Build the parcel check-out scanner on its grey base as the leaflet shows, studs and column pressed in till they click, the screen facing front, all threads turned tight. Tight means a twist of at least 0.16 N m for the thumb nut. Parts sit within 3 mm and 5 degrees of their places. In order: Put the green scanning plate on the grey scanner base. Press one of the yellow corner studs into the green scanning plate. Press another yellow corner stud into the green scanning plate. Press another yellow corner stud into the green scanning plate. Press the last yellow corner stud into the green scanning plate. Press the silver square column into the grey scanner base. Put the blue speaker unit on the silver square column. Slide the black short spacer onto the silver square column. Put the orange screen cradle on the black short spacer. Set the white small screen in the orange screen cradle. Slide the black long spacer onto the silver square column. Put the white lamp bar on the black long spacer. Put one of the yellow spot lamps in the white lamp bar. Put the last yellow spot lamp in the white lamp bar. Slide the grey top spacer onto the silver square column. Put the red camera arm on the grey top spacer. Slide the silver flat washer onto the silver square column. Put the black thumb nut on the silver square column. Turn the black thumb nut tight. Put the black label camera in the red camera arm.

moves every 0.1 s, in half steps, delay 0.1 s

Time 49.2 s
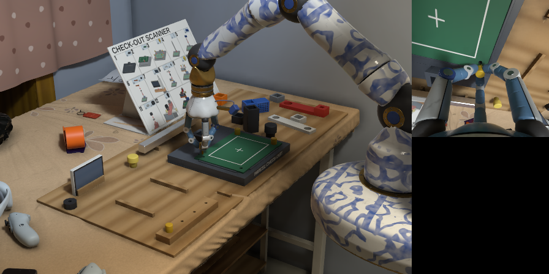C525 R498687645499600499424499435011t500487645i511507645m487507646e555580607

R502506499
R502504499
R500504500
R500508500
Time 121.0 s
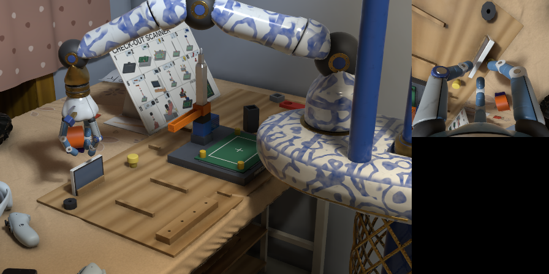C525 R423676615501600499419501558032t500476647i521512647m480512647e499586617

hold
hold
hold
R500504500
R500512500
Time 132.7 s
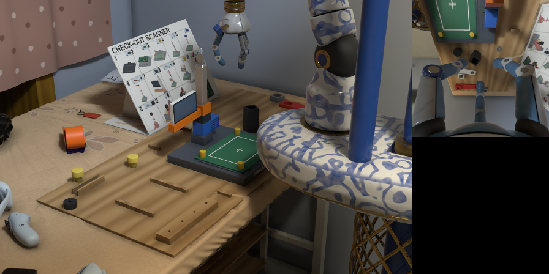C525 R524647698501600500457501590054t500465647i530517647m470517646e557538640

R552608525501512502500e499538566
R539594514501508502500
R523576507
R511548503
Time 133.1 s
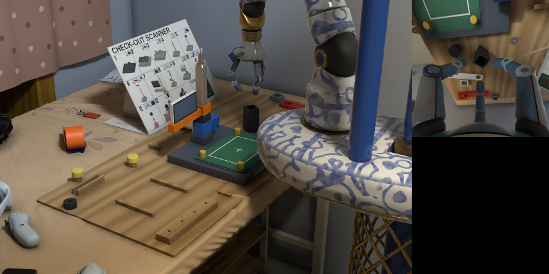C525 R535669703499600499466501594054t500465647i530517647m470517646e556546654

R503522501
R500506500
hold
R500500500
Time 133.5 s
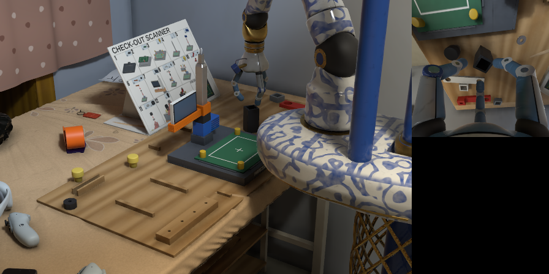C525 R536675704499600499466500594054t500465647i530517647m470517646e556549657

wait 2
R500504500
R500510500
R500520500
R500530500
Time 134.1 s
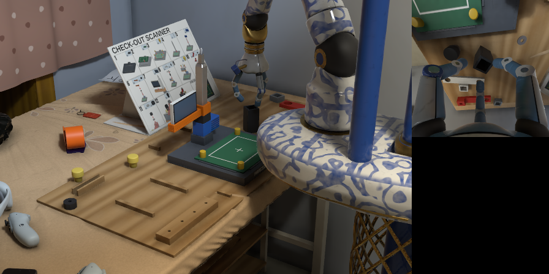C525 R536676704499600500466500594054t500465647i530517647m470517646e555549658

R500534500
R498532501t500503500i498499500m502499500
R500524500t500508500i493496500m507496500
R500512500t500512500i490494500m510494500
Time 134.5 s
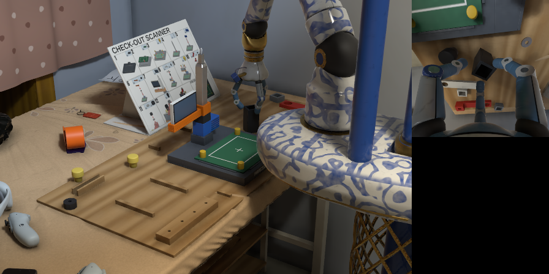C525 R536683704499600499466500594053t500465647i530517647m470517646e554553662

R500504500t500512500i490494500m510494500
Rt500512500i500501500m500501500
Rt500500499i495499498m504499498
Rt500501498i490496496m510496496
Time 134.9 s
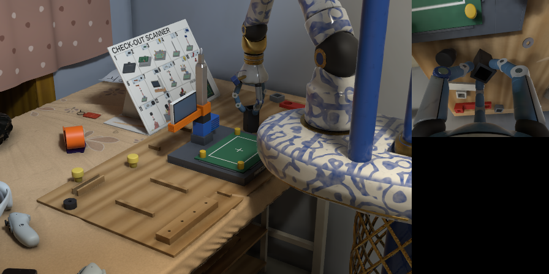C525 R536684704499600500466500594035t500480647i525513648m475513648e553554662

Rt500505495i484491493m516492493
Rt500509495i482491492m518491492
Rt500507496
hold
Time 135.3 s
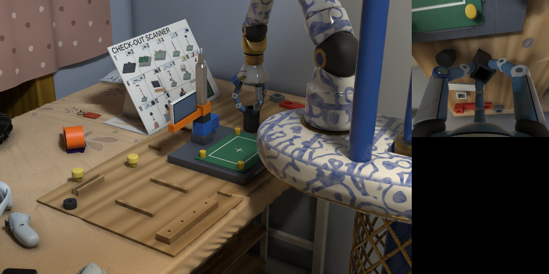C525 R536685704499600500466500594033t500481644i524511646m475512646e553554662

hold
R500496500i482494493
R500486500m518494493
R499464498500496500500
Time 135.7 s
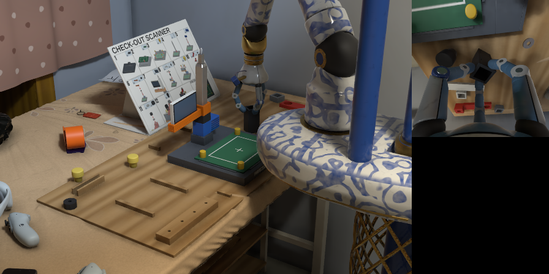C525 R536685704499600500466500594032t500480644i524511646m475511646e553554662

R498440497500494500500
R492412491500490500500
R485392486500484500500
R476380479500480500500
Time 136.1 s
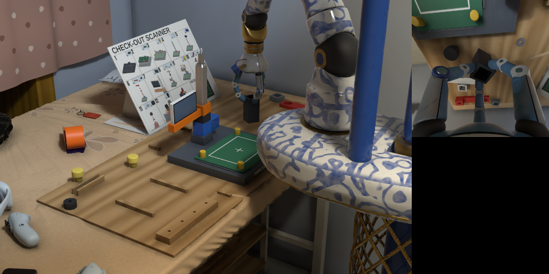C525 R535673703499600500462500593032t500481644i524511646m475511646e556547656

R470378476500478500500
R464380470498476501500
R456380465497474499500
R453384460499472498500
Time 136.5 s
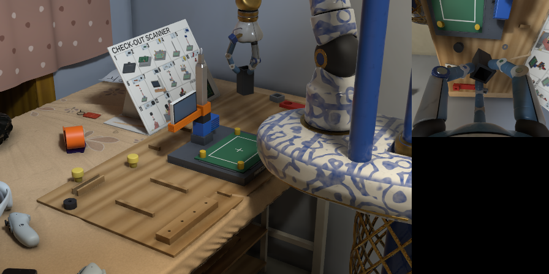C525 R529648698498600501448499585032t500481644i524511646m475511646e561536640

R450386458500472500500
R446388455498472501500
R444390452498474501500
R440396450498476501500
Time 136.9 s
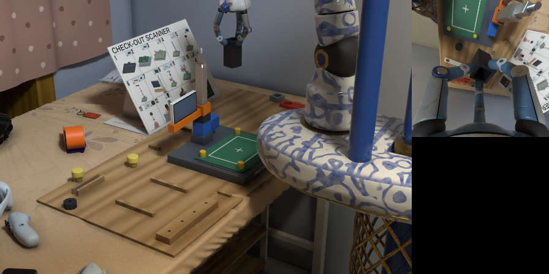C525 R519624689498600501432498573032t500481644i524511646m475511646e565531628

R436402447500476500500t500506498i481494492m519494493
R436424447499480498500
R437448449497484499500
R452484461498490501500
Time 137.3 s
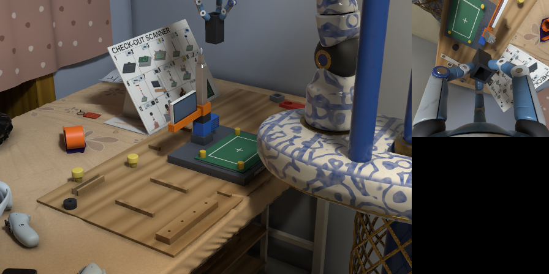C525 R507604679499600501421498561032t500480644i524511646m475511646e565530622

R469510474500494500500
R485516486
R492512495498498501500
R499506498
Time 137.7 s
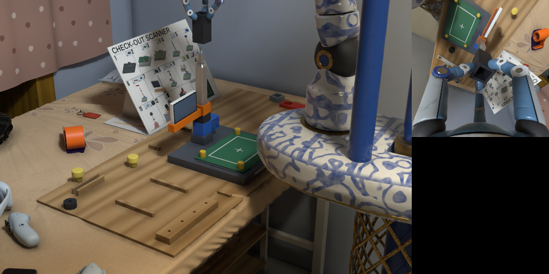C525 R499604673499600501418499557032t500480644i524511646m475511646e563530622

Ri481495492
hold
hold
Rm519495492
Rt500505498
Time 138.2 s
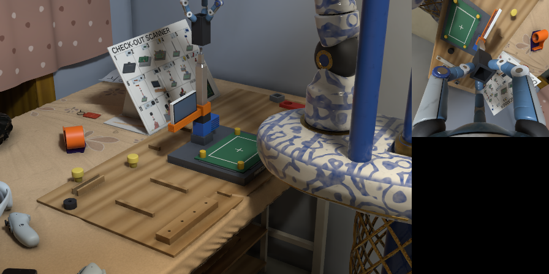C525 R499604673498600500418499557032t500481644i524511646m475511646e563530623

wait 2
R500502500
R500508500
R500520500503498501500
R500532500
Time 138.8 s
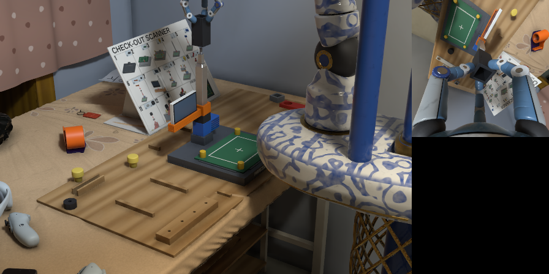C525 R499606673498600500418499557032t500480644i524511646m475511646e563530623

R502544499
R500554500m520495492
R500558500
R500560500
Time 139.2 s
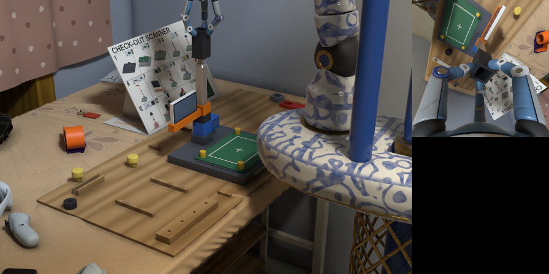C525 R499616673498600501417498556032t500481644i524511646m476511646e562531624

R500564500
R500568500
R500570500
R500570500
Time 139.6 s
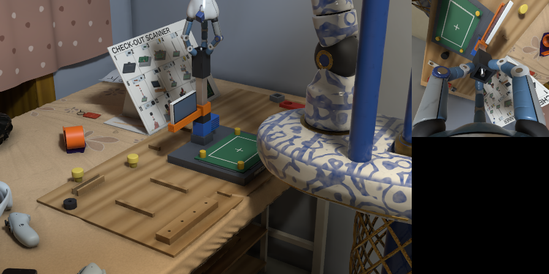C525 R499630673498600501417498556032t500481644i524511646m476512646e558532627

R500568500
R502566499
R502554499
R500540500
